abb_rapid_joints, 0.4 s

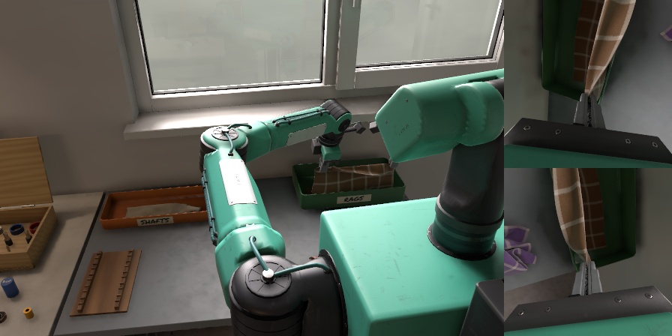R joints 96 41 -100 87 82 -71 -39, 724 -251 146, 31 1 -95, 95 -5 31, 2. L joints 95 7 -98 68 80 -76 -29, 737 -32 151, 31 1 -95, -95 4 -31, 3. Torso joints 577. Base. Camera -316 307 829, 85 -10 -52, -14 -99 -4
T_ROB_R: MoveAbsJ [96.0,41.3,-100.3,87.4,81.6,-71.1,-39.2], vmax, fine, tool0;
T_ROB_R: g_MoveTo 2.4;
T_ROB_L: MoveAbsJ [94.6,7.0,-98.4,68.3,80.2,-76.0,-28.7], vmax, fine, tool0;
T_ROB_L: g_MoveTo 3.1;
Set_torso [576.6];
Set_base [0.0,0.0,0.0];

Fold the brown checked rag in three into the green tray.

T_ROB_R: MoveAbsJ [95.7,41.5,-100.3,87.8,81.3,-70.9,-38.9], vmax, fine, tool0;
T_ROB_R: g_MoveTo 0.0;
T_ROB_L: MoveAbsJ [94.3,7.2,-98.5,68.8,80.0,-75.8,-28.4], vmax, fine, tool0;
T_ROB_L: g_MoveTo 5.3;
Set_base [0.0,-0.2,0.0];
